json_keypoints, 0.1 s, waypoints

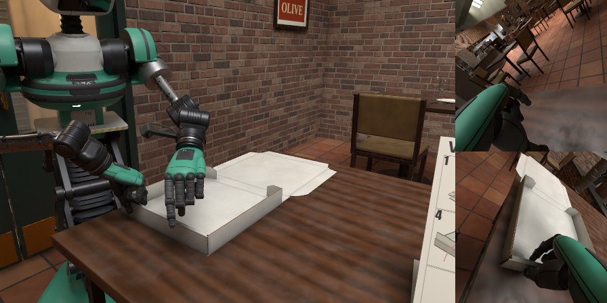R 506 -4 811, 0 -1 -100, 0 100 -1, 0, tips 17 49 123, 15 79 126, 6 45 62, -10 43 56, -22 42 51. L 697 36 869, 22 -16 -96, -77 58 -27, 50, tips 15 -2 124, 15 -91 126, 6 -44 74, -10 -40 66, -21 -39 59. Base. Camera 1228 -199 1182, -79 53 -30, 56 83 0
{"right": {"points": [505.4, -3.1, 930.8, 505.5, -13.9, 810.9, 505.6, 6.1, 810.7], "thumb": [16.7, 49.2, 123.5], "index": [15.2, 78.6, 125.5], "middle": [6.3, 45.3, 62.4], "ring": [-10.1, 42.6, 55.7], "little": [-22.0, 42.0, 50.9]}, "left": {"points": [670.2, 55.5, 984.5, 670.0, 56.5, 859.5, 723.8, 16.2, 878.6], "thumb": [15.2, -2.4, 124.4], "index": [15.0, -90.8, 125.8], "middle": [6.2, -43.7, 74.4], "ring": [-10.0, -40.1, 66.2], "little": [-21.1, -39.4, 59.5]}, "base": [0.0, 0.0, 0.000]}

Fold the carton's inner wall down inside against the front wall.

{"right": {"points": [506.8, -9.6, 928.7, 505.5, -13.9, 808.3, 505.7, 6.1, 809.3], "thumb": [24.4, 76.2, 108.4], "index": [17.5, 52.0, 119.6], "middle": [6.3, 44.8, 62.7], "ring": [-10.3, 42.8, 55.5], "little": [-21.3, 41.1, 51.8]}, "left": {"points": [669.3, 55.1, 984.3, 669.1, 55.9, 859.3, 723.7, 16.4, 878.6], "thumb": [15.3, -2.5, 124.4], "middle": [6.2, -43.7, 73.9], "ring": [-10.3, -40.2, 66.2], "little": [-21.5, -39.2, 59.4]}, "base": [0.0, 0.1, 0.000]}
